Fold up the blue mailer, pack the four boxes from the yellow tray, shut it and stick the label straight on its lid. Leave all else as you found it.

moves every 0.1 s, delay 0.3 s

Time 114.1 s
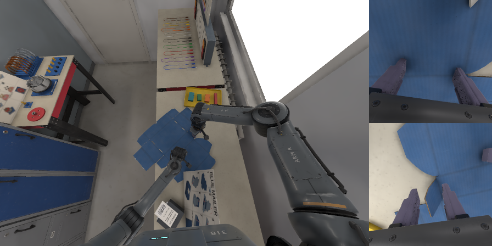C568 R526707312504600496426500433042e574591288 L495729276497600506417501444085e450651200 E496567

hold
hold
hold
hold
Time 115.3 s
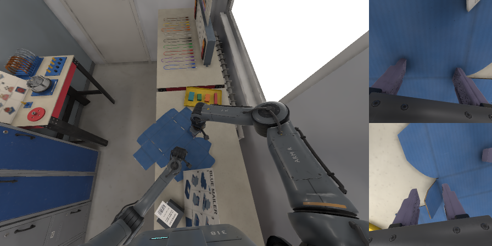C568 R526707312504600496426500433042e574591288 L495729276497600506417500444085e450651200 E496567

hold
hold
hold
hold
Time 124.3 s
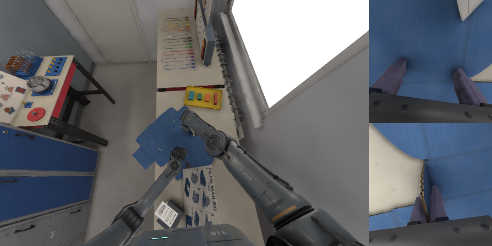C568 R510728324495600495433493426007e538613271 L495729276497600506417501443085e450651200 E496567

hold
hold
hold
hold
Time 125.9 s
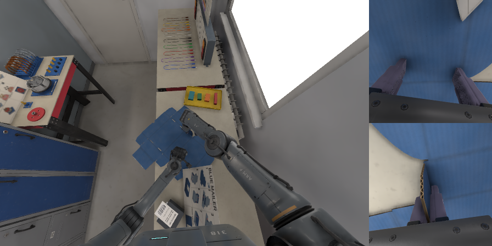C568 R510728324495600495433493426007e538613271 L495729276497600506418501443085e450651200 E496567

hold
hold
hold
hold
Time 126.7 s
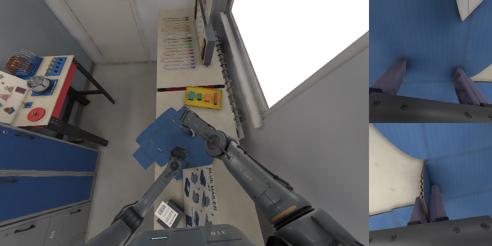C568 R510728324495600495433493426007e538613271 L495729276497600506418501443085e450651200 E496567

hold
hold
hold
hold
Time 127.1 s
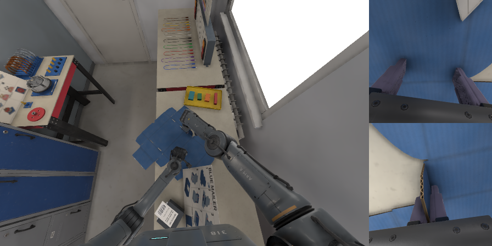C568 R510728324495600495433493426007e538613271 L495729276497600506418501443085e450651200 E496567

hold
hold
hold
L499493501500501501460
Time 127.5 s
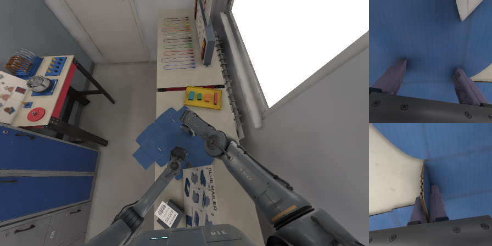C568 R510728324495600495433493426007e538613271 L495729276497600506418501443085e450651200 E496567

L500485503500503500460
L501485503501508500460
L502492501502513499500
L503497499503516498460
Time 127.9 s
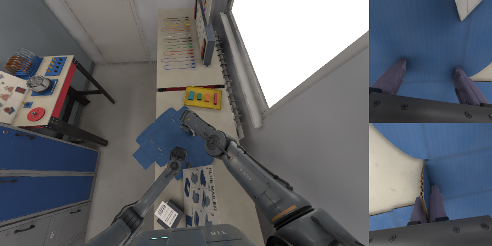C568 R510728323495600495433493426007e538613271 L495728276497600506417500444085e449651200 E496567

L503499498503517498460
L503499499503517498460
L503500499502517498460
L503499498502518498460
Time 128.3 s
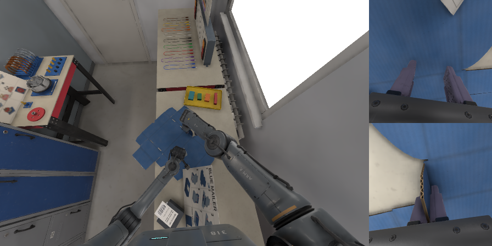C568 R510728324495600495433493426007e538613271 L496724276499600509409503459045e446651198 E496567

L503499498503518498470
L503500498503517498500
L503500498502517498500
L502499499502517498500
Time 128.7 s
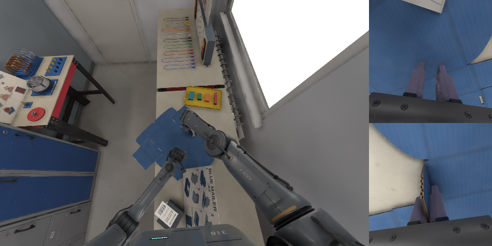C568 R510728323496600495433493426007e538613271 L497724276505599512401507485015e445651195 E496567

L503499499503518498500
L503499498503518498500
L503499497502517498500e497500498
L503499497502517498500
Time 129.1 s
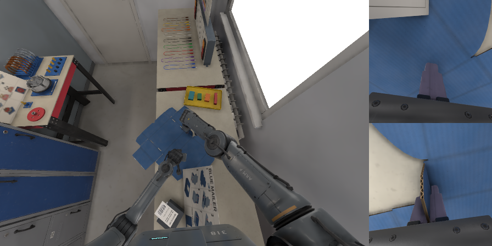C568 R510728323496600495433493426007e538613271 L498723275511598514401510512000e444651193 E496567

L502499498503518498500
L503499498503517498500
L503499498502517498500
L503499498502517498500
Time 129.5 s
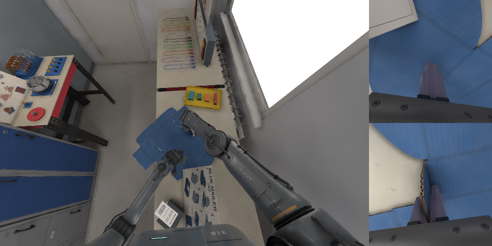C568 R510728324496600495433493426007e538612271 L500723274518597514409511539000e443651192 E496567

L503499498503518498500
L503500497503518498500
L503500497502517498500
L503499497502517498500
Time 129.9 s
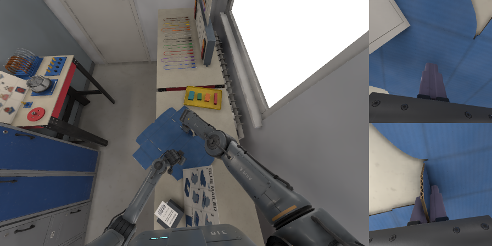C568 R510728324495600495433493426007e538612271 L501722273524596512422512562000e443651192 E496567

L502499497502518498500
L502499497502518498500
L503499498502517498500
L503499497503517498500
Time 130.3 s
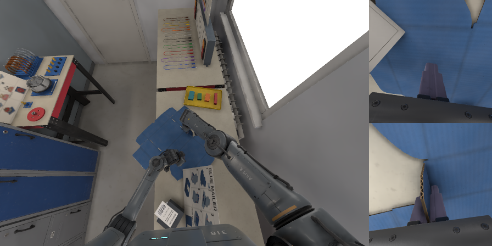C568 R510728324495600495433493426007e538613271 L502722272530595509442511581000e443651194 E496567

L502499497503517498500
L502500497502518498500
L503500496502517498500
L503502493502513498500
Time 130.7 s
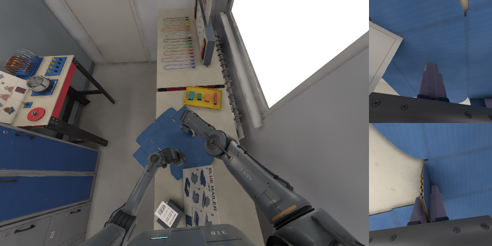C568 R510728324495600495433493426007e538613271 L504721271535594504466508594000e443651198 E496567

L502506489501509499500
L503510485500505500500
L504511483
L503508485
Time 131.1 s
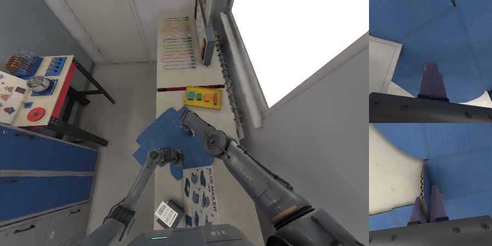C568 R510728324495600495433493426007e538612271 L505722269537593499490505599000e441651202 E496567

L501502490
L501500493
L501500493
hold
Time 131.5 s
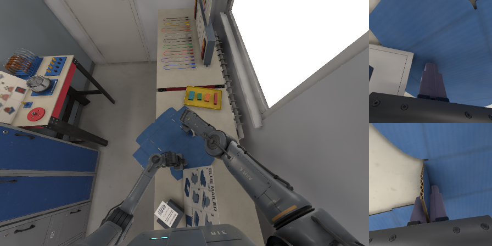C568 R510728324495600495433493426007e538612271 L506726262537593497495505600000e439651199 E496567

hold
hold
hold
hold
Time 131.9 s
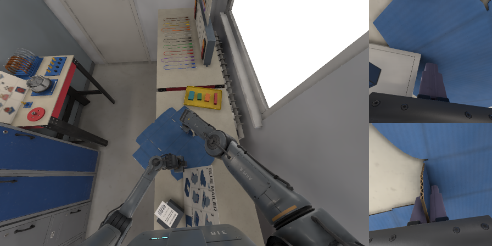C568 R510728324495600495433493426007e538613271 L506726260537593497494505600000e438651196 E496567

hold
hold
hold
hold
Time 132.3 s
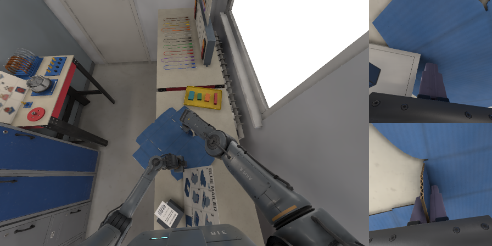C568 R510728324495600495433493426007e538612271 L506726260537593497494505600000e438651196 E496567

hold
hold
hold
hold
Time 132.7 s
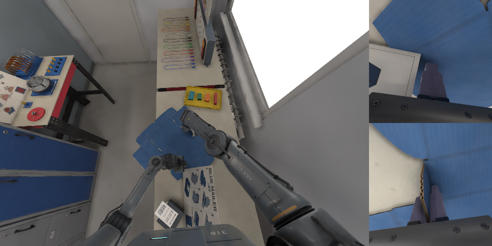C568 R510728324495600495433493426007e538613271 L506726260537593497494505600000e438651197 E496567

hold
L500500497
L500500494
L500500492
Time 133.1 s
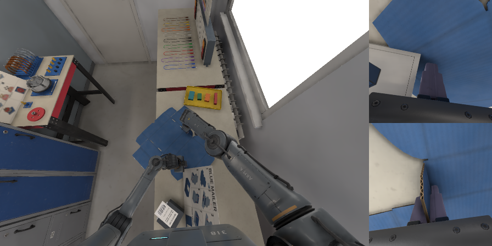C568 R510728324495600495433493426007e538612271 L506726260537593497494505600000e438651197 E496567

L500501493
L500501493
L500500494
L500500495
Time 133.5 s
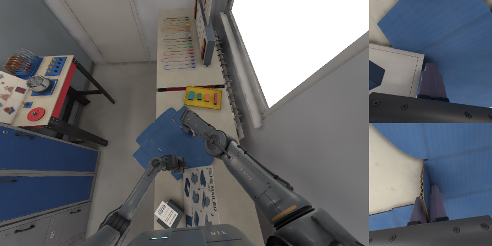C568 R510728324495600495433493426007e538613271 L506725258537593497494505600000e438651195 E496567

L501501494
L501501493
L501501493
L500502493
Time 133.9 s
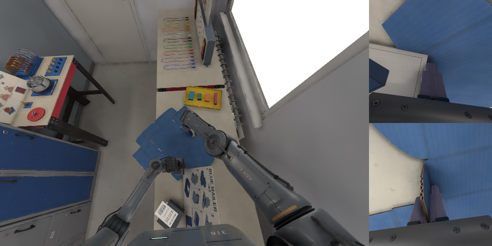C568 R509728323495600495433493426007e538613271 L506725257537593498494505600000e437650193 E496567

L500502492
L500502492
L500502492
hold
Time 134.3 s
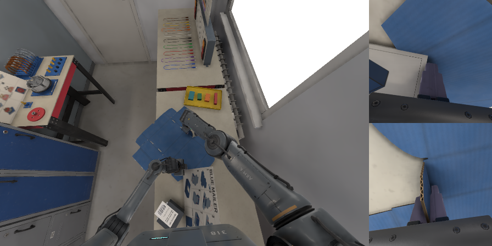C568 R509728323495600494433492426007e538613271 L507725256538593498494504600000e436650192 E496567

L501503492
L501502492
L501502491
hold
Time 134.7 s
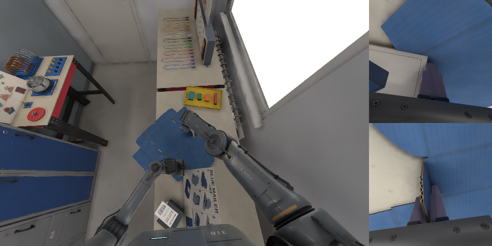C568 R509728322494600494433492426007e538613271 L507725255538593499494504600000e436650191 E496567

L500503491498501500500
L500503491
hold
hold
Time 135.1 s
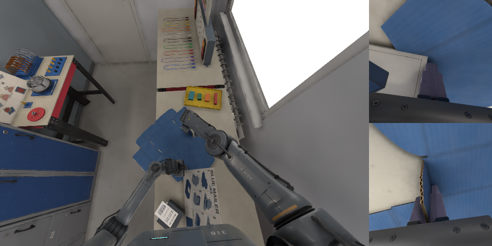C568 R509728322494600494433491426007e539613271 L507725255538593499494503600000e435650191 E496567

L501503491
hold
L501503491
hold
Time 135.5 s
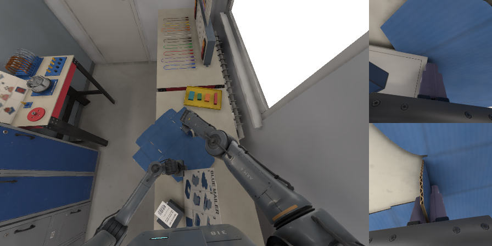C568 R509728322493600494433491426007e539613271 L507725254538593500494503600000e435650191 E496567

L501504490
hold
L501503491
hold
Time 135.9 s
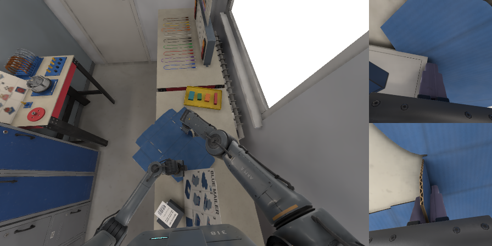C568 R508729322493600494433491426007e539613271 L507725254538593500494503600000e435650191 E496567

hold
hold
hold
hold
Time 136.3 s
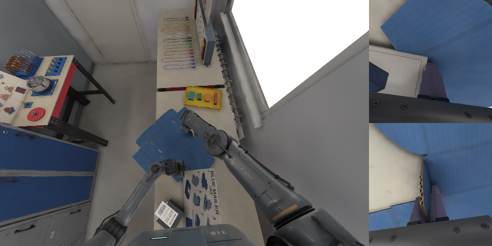C568 R509729322493600493433491426007e539613271 L507725254538593500494503600000e435650191 E496567

hold
hold
hold
hold
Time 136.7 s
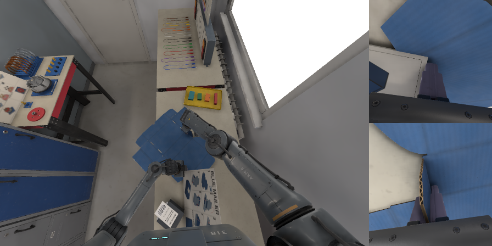C568 R509729322493600494433491426007e539613271 L507725254538593499494503600000e435650191 E496567

hold
hold
hold
hold
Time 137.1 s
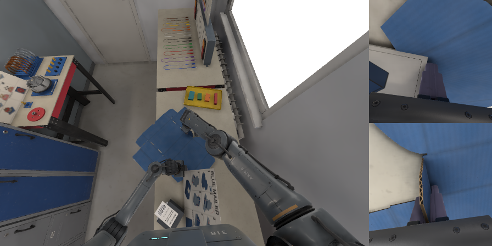C568 R508729322493600494433491426007e539613271 L507725254538593499494503600000e435650190 E496567

hold
hold
hold
hold
hold
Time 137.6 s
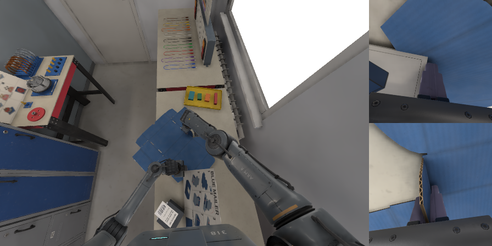C568 R509729322493600494433491426007e539613271 L507725254538593499494503600000e435650191 E496567

hold
hold
hold
hold
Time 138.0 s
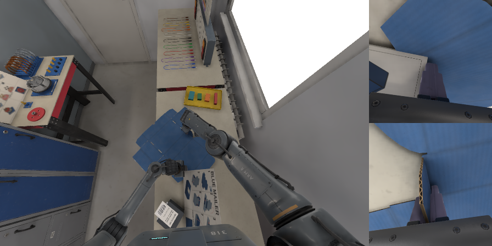C568 R509729322493600494433491426007e539613271 L507725254538593499494503600000e435650190 E496567

hold
hold
hold
hold
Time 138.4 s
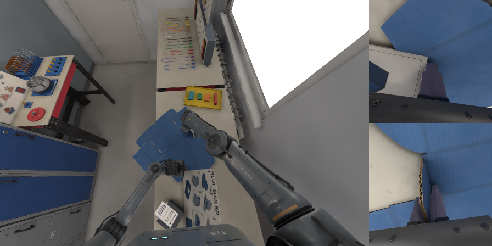C568 R509729322493600494433491426007e539613271 L507725254538593499494503600000e435650190 E496567

hold
hold
hold
hold
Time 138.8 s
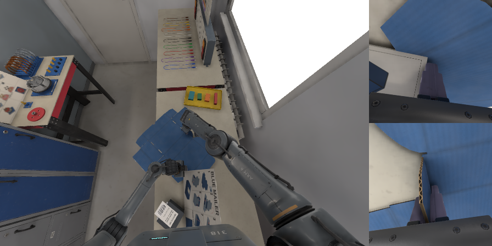C568 R509729322493600494433491426007e539613271 L507725254538593499494503600000e435650190 E496567

hold
L500503493
hold
hold
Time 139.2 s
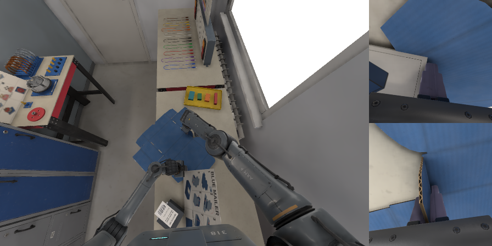C568 R509729322493600494433491426007e539613271 L507725254538593499494503600000e435650190 E496567

hold
hold
hold
hold
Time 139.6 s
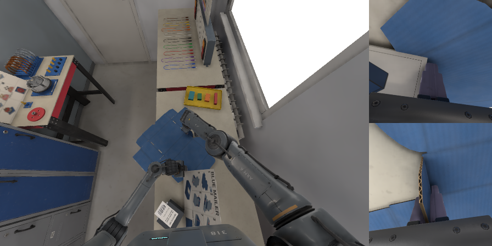C568 R509729322493600494433491426007e539613271 L507725254538593499494503600000e435650190 E496567

hold
hold
hold
hold
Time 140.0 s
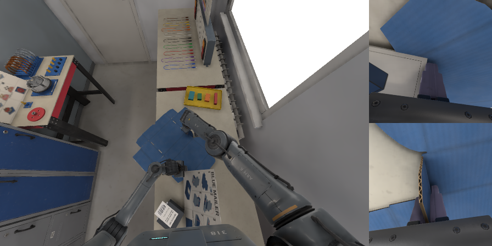C568 R509729322494600494433491426007e539613271 L507725254538593499494503600000e435650190 E496567

hold
hold
hold
hold
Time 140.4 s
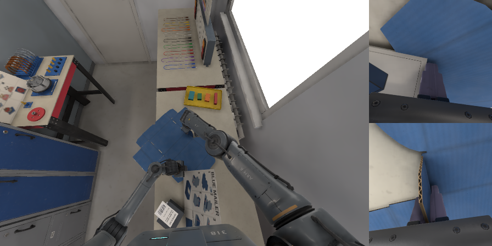C568 R509729322493600494433491426007e539613271 L507725254538593499494503600000e435650190 E496567

hold
hold
hold
hold
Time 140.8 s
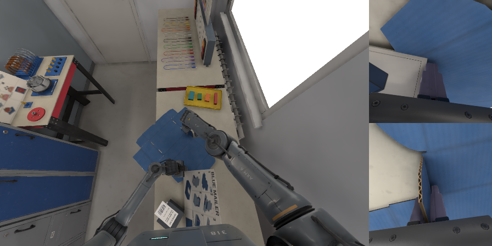C568 R509729322493600494433491426007e539613271 L507725254538593499494503600000e435650190 E496567

hold
hold
hold
hold
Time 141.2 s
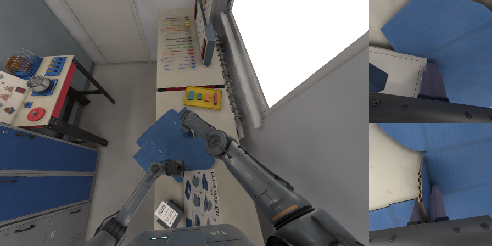C568 R509729322493600494433491426007e539613271 L507725254538593499494503600000e435650190 E496567

hold
hold
hold
hold
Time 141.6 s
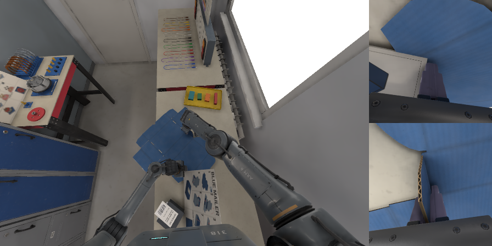C568 R509729323493600495433491426007e539613271 L507725254538593499494503600000e435650190 E496567

hold
hold
hold
hold
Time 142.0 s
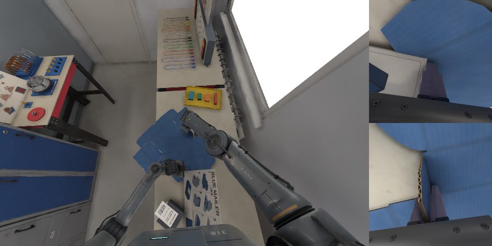C568 R509729322493600494433491426007e539613271 L507725254538593499494504600000e435650190 E496567

hold
hold
hold
hold
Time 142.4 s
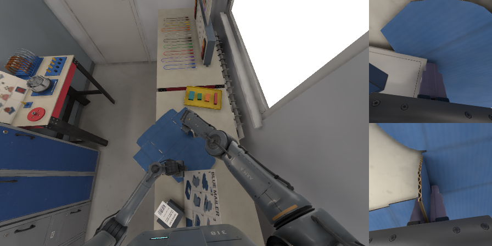C568 R509729322493600494433491426007e539613271 L507725254538593499494503600000e435650190 E496567

hold
hold
hold
hold
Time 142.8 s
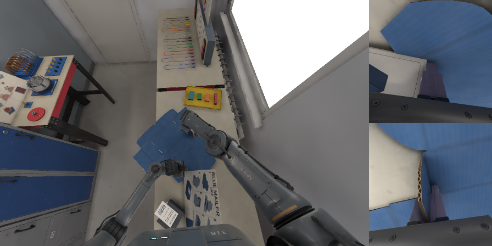C568 R509729322494600494433491426007e539613271 L507725253538593499494504600000e435650190 E496567

hold
hold
hold
hold
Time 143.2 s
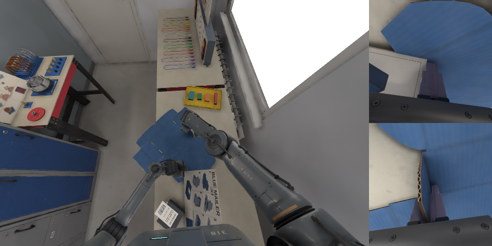C568 R509729322494600494433491426007e539613271 L507725253538593499494504600000e435650190 E496567

hold
hold
hold
hold
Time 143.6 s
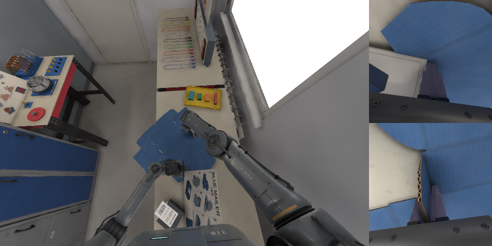C568 R509729323493600495433492426007e539613271 L507725253538593499494504600000e435650190 E496567

hold
hold
hold
hold
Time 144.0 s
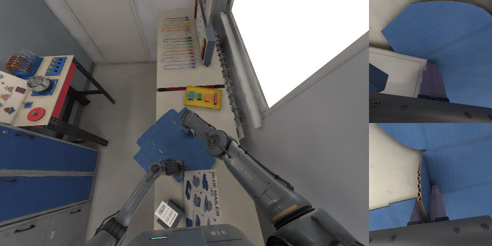C568 R509729323493600495433492426007e539613271 L507725253538593499494504600000e435650190 E496567

hold
hold
hold
hold
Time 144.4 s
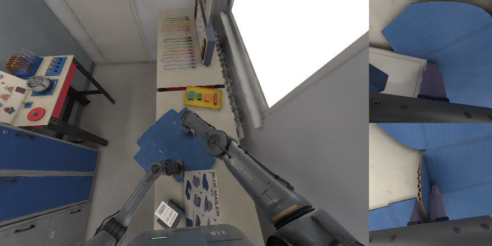C568 R509729323493600495433492426007e539613271 L507725253538593499494504600000e435650190 E496567

hold
hold
hold
hold
